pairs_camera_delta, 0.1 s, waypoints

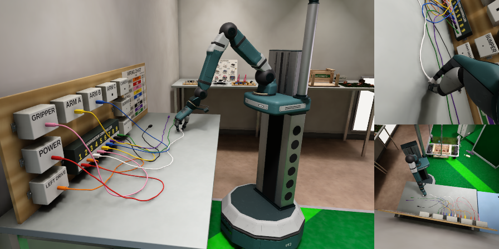R -39 27 1463, -14 85 51, -83 17 -52, 4, tips 15 33 124, 16 59 125, 7 45 65. Base. Camera 491, -1 -95 -31

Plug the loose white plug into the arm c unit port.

position x=-1 y=+2 z=+1 rotation rx=+3.1 ry=-4.9 rz=+0.7 grip=-4 thumb thumb_x=+1 thumb_y=+7 thumb_z=-2 index index_x=+1 index_y=-7 index_z=-2 middle middle_x=+0 middle_y=-1 middle_z=+0 | base forward=+0 left=+0 turn_left=+0.0
